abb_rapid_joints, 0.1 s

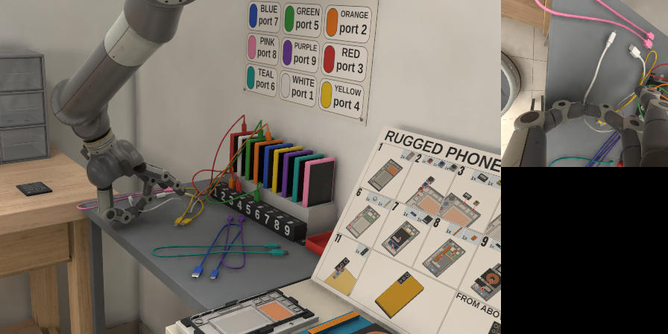R joints 48 81 51 126 60 -69 -50, 548 8 25, 43 -9 -90, 88 -18 44, 0, tips 0 -11 158, 30 96 176, 0 7 160, -30 96 175. Torso joints 918. Base. Camera -263 -810 473, 80 53 -29, 56 -83 4
MoveAbsJ [47.6,81.4,50.6,125.8,60.0,-69.3,-50.4], vmax, fine, tool0;
g_MoveTo 0.0;
Set_thumb [0.0,-10.9,157.9];
Set_index [30.3,95.6,175.6];
Set_middle [0.0,6.7,159.9];
Set_ring [-30.3,95.9,175.4];
Set_torso [918.5];
Set_base [0.0,0.0,0.0];

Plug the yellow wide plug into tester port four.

g_MoveTo 7.1;
Set_thumb [0.0,-18.5,158.3];
Set_index [30.3,117.0,163.2];
Set_middle [0.0,15.7,159.4];
Set_ring [-30.3,116.8,163.6];
